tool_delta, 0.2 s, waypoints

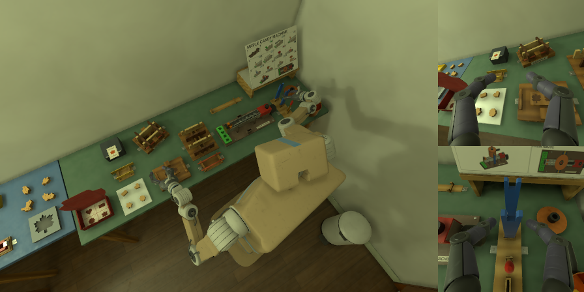R 478 1160 983, -39 63 67, 86 0 50, 51, tips 0 -33 146, 0 34 147. L -310 1063 384, -65 37 66, 76 28 59, 51, tips 0 34 145, 0 -33 146. Base. Camera 1303, 1 89 45, 100 -1 0

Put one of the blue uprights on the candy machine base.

R497500505500499501491t500505500i500495500 L500500500500500500501t500500500i500500500 B500500500
